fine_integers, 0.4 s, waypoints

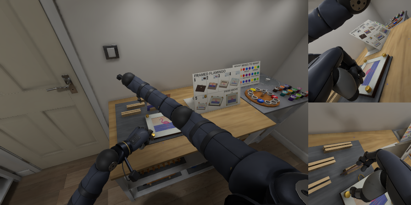R 709 -122 161, 0 0 -100, 60 -80 0, 50, tips 14 16 124, 26 86 126, 6 77 125, -10 40 66, -22 39 59. L 422 -95 141, 31 -50 -81, -42 69 -59, 0, tips 21 -44 80, 17 -48 124, 6 -43 75, -10 -40 66, -22 -39 60. Base. Camera 131 -24 645, 72 -21 -66, -28 -96 0
70893,-12157,16124,29810,9836,27,5047,1448,1633,12406,2566,8613,12555,619,7748,12501,-981,3992,6610,-2156,3902,5941,42231,-9534,14078,-7703,27331,-8892,0,2098,-4445,8030,1726,-4752,12426,579,-4343,7453,-1026,-3990,6645,-2198,-3890,5987,0,0,0

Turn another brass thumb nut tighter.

72038,-8765,16355,27003,15969,41,4701,1461,1602,12406,2388,7748,12563,616,7758,12497,-982,3991,6616,-2138,3912,5943,42195,-9508,14111,-7700,27322,-8894,0,2181,-4404,8018,1760,-4724,12421,577,-4343,7445,-1038,-4020,6665,-2230,-3909,6052,-11,0,4
